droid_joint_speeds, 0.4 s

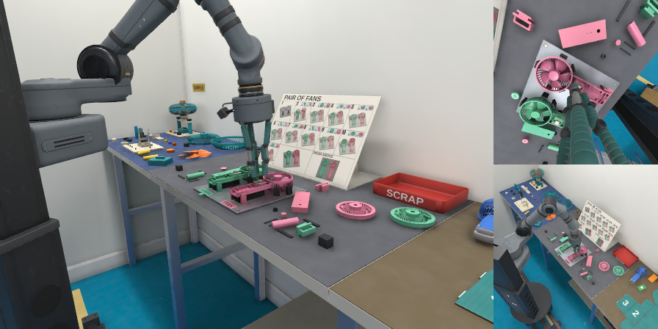R joints 11 57 38 111 -7 31 -27, 356 -377 75, 3 -6 -100, -76 -65 1, 21. Torso joints 773. Base. Camera -408 -688 319, 88 40 -26, 40 -91 -3

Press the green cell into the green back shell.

[-0.33, 0.04, -0.20, 0.35, -0.01, -0.11, 0.14, 0.67, 0.000, 0.000, 0.000, 0.000]
